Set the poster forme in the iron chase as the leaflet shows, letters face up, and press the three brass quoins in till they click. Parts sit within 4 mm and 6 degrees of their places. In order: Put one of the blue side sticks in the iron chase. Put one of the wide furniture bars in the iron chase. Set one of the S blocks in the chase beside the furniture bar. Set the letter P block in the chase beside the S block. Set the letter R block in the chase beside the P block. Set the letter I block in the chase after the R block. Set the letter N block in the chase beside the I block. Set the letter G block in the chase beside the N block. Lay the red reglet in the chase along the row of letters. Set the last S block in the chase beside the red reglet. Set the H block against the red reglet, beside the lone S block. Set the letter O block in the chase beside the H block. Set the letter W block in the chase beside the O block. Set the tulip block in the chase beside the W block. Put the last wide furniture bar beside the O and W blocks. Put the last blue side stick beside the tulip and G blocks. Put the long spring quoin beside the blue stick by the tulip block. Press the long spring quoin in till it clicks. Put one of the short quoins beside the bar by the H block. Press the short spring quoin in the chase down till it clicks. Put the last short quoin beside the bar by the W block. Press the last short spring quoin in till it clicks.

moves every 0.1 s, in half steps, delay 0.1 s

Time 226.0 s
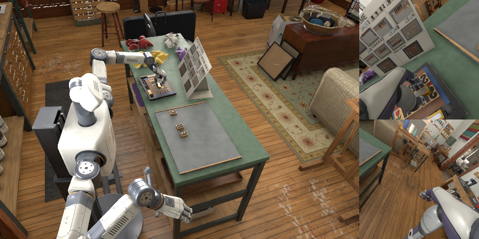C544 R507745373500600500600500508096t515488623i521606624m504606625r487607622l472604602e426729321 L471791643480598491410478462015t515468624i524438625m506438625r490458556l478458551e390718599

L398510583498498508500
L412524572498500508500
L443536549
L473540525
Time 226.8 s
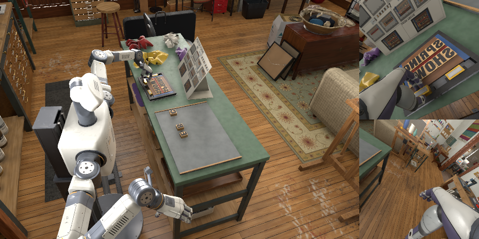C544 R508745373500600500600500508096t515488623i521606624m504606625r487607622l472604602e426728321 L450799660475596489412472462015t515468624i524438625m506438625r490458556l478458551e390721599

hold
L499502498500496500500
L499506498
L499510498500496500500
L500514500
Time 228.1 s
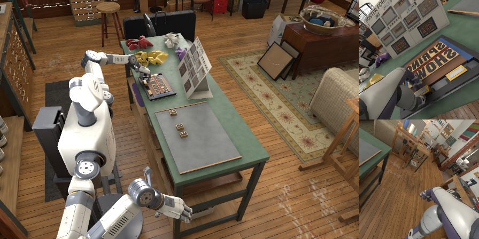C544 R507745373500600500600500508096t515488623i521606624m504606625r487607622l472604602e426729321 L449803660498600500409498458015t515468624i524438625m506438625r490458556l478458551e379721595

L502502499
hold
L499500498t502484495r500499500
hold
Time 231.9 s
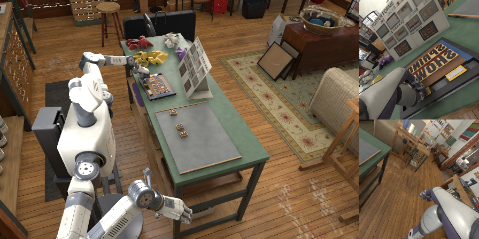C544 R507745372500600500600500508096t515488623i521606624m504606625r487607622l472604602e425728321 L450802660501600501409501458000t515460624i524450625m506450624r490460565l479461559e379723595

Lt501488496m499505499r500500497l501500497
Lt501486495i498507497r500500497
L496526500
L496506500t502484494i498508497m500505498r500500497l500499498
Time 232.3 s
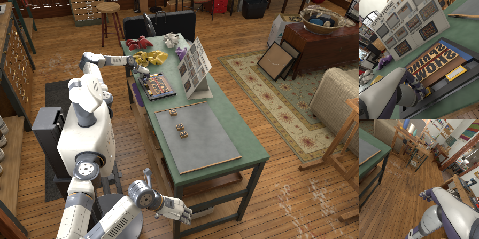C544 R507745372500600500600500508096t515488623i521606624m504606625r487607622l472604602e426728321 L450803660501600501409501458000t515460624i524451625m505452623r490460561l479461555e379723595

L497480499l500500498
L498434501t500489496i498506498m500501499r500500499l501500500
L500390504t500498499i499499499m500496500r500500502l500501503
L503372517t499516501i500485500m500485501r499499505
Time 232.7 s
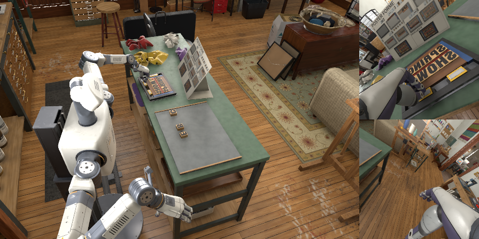C544 R508745374500600499600500508096t515488623i521606624m504606625r487607622l472604602e426729321 L449795661500600500409500459000t516457624i524450626m506451624r491460559l479461554e376718593

L511380535t499529501i501473500m500474502
L517420562t500531501i500474501m500473502r500499503l500500502
L521464576i499479500m500479500r500500502
L519492565r500500502l500500502
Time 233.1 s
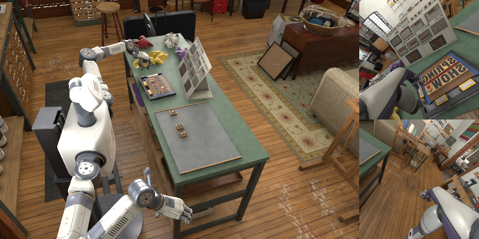C544 R508745373500600500600500508096t515488623i521606624m504606625r487607622l472604602e426729321 L451774669500600500409500459047t515486625i525424626m506423626r490459564l479461557e383719597

L514500548
L507500524l500500502
hold
L498498501502500499500
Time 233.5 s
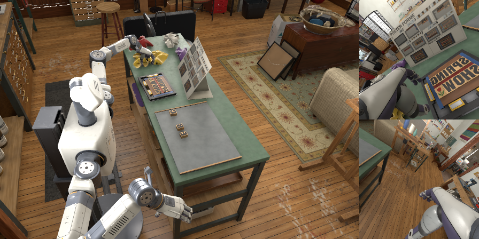C544 R508745373500600500600500508096t515488623i521606624m504606625r487607622l472604602e426729321 L454774677500600499409500459060t515491625i524416626m506416625r490459566l478461560e391722599

L498500501l501500500
hold
hold
hold
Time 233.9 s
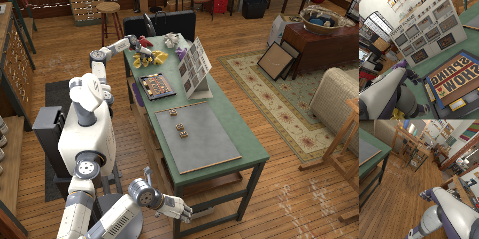C544 R508745373500600500600500508096t515488623i521606624m504606625r487607622l472604602e426729321 L454774677500600500409500459060t515491625i524416626m506416625r490459566l479461560e390722599

hold
hold
hold
hold
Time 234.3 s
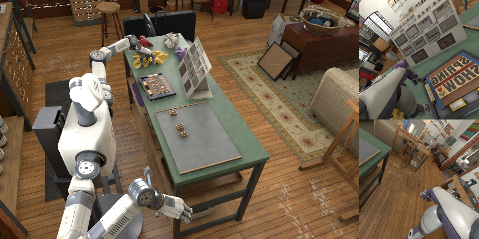C544 R508745373500600500600500508096t515488623i521606624m504606625r487607622l472604602e426729321 L454774677500600500409500459060t515491625i524416626m506416625r490459566l479461560e390722599

hold
hold
hold
hold
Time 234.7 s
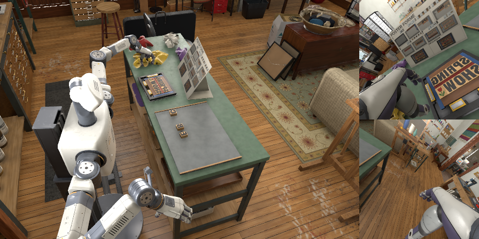C544 R508745373500600500600500508096t515488623i521606624m504606625r487607622l472604602e426729321 L454774677500600500409500459060t515491625i524416626m506416625r490459566l479461560e390722599

done
